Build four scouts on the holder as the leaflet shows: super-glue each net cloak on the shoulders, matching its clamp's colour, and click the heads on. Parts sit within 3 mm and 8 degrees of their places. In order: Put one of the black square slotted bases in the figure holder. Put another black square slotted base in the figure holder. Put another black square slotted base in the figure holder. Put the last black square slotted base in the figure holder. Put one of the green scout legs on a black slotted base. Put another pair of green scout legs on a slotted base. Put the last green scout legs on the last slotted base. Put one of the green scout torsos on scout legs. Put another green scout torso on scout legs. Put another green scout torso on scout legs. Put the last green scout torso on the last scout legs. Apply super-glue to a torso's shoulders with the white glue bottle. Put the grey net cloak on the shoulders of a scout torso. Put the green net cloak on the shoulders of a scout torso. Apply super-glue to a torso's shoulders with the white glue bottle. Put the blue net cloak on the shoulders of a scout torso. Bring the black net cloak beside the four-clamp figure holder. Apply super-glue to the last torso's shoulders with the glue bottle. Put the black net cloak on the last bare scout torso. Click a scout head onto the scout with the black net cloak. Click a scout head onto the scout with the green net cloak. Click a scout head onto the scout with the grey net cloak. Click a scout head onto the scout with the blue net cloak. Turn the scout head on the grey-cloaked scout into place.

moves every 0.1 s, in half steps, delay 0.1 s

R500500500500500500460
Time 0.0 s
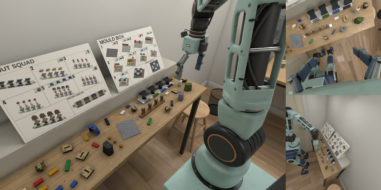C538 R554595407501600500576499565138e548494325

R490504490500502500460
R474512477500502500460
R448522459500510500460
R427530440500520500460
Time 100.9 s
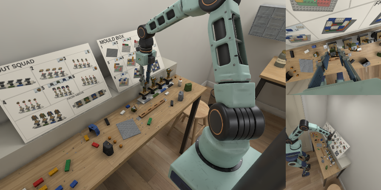C538 R502624436500600500568500573035e554513378

R500518500
R501520498
hold
hold
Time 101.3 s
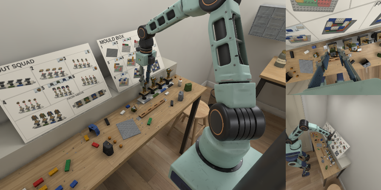C538 R502624437500600501568500573035e554513378

hold
R501506498
R501492498
R501474498e508494496
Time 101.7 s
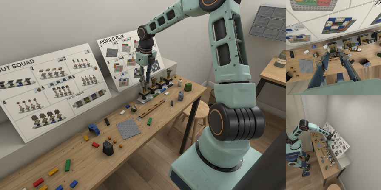C538 R502624436500600500568500573035e554513378

R498460499
R500470500
hold
hold
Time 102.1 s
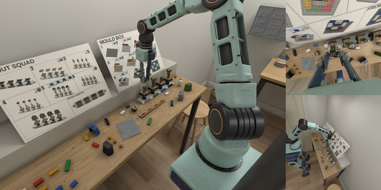C538 R502618436500600500568500573035e555512376

R500500500
R500502500
R500520500495500497500
R500538500492500494500
R499534504
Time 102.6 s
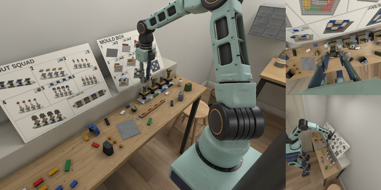C538 R502620436501600498568500573035e554513378

R499520502
R501512498
R500514500
R500510500
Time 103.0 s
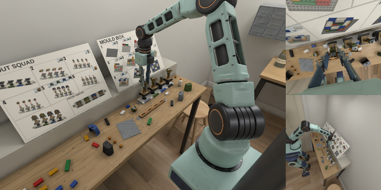C538 R502626436503600496568501573035e553516381

hold
hold
hold
R500502500498500499510
hold
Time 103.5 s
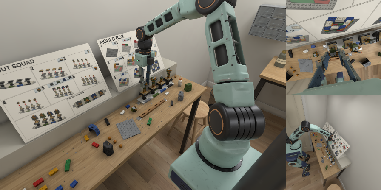C538 R502626436503600497568500573035e553516381

hold
R500500500
hold
hold
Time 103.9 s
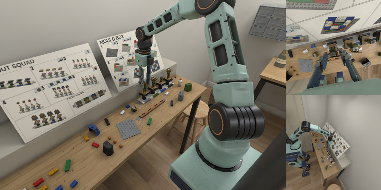C538 R502627436504600496568501573045e552517382

R500498500
R500488500
R500476500
R500462500
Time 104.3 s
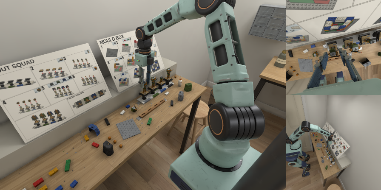C538 R502627436504600496568501573045e552516381

R500454497500496500505
R493456485502480501500
R483466471500460503500
R476484457500444503500
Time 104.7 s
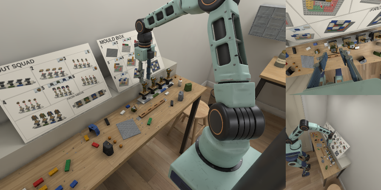C538 R502617435503600497564500577050e553513377

R472504449499436502500e509492491
R471518448499434502500e508498499
R471526448499432504500
R472532449499432504500
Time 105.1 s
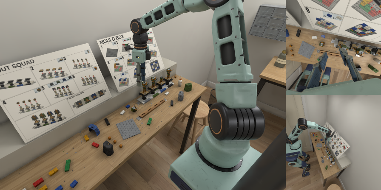C538 R497616426503600498529501596050e555510375

R474534453500432503500
R475542458500432503500
R479550464500432503500
R485556473500434503500
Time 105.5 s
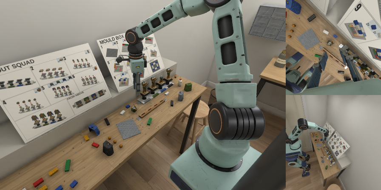C538 R491623416502600499478501597050e555511376

R489558480500436503500e503532534
R494552488500452503500
R498540496500470503500
R498522499
